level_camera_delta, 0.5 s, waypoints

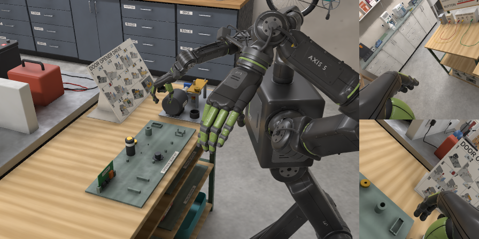R -83 795 1503, 0 100 -1, -97 0 25, 39, tips 15 20 124, 23 74 125, 7 74 125, -10 40 66, -21 39 59. L 84 431 675, 0 100 -1, 74 1 68, 96, tips 15 12 123, 21 -106 124, 4 -106 125, -13 -107 122, -28 -104 102. Base. Camera 939, -1 51 86, 100 1 0

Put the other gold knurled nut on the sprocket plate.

R396551387501469500500t500500500i500500500m500500500r500500499l500500500 L499500500500500500500 B500500500
